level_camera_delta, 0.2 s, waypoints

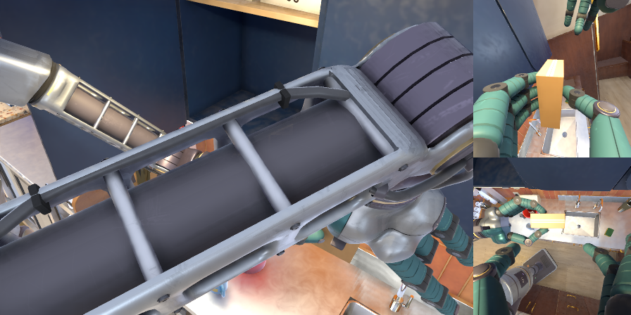R 163 408 382, 12 86 49, 85 16 -50, 157, tips 0 -94 232, 37 165 206, 0 91 235, -37 162 209. L 166 529 517, 91 15 -39, -42 35 -84, 45, tips 0 38 231, 37 -36 234, 0 -36 234, -37 -36 234. Camera 636, 0 59 81, 100 0 0

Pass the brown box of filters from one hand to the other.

R518504513490509501501t500500501i500500500m500500500r500503497 L512499465503508499485t500489497i500505498m500506498r500506499
